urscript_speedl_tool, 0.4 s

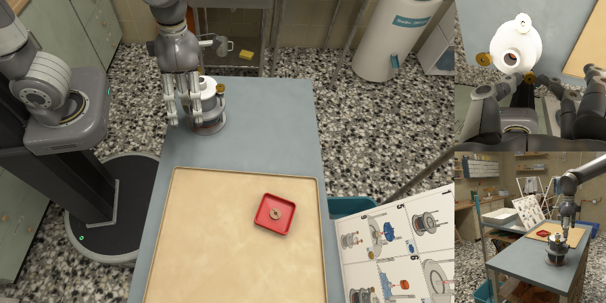R -122 528 525, 0 100 0, 10 0 -100, 30, tips 0 -28 176, 30 107 169, 0 25 178, -30 107 170. Camera 1563, -2 85 53, 100 2 0

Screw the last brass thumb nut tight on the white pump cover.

speedl(in_tool([-0.003, -0.001, -0.044, 0.00, 0.00, 0.00]), a=5)
rq_move(203)
set_thumb([0.000, -0.003, 0.000])
set_index([0.000, 0.025, -0.018])
set_middle([0.000, 0.000, 0.000])
set_ring([0.000, 0.025, -0.020])
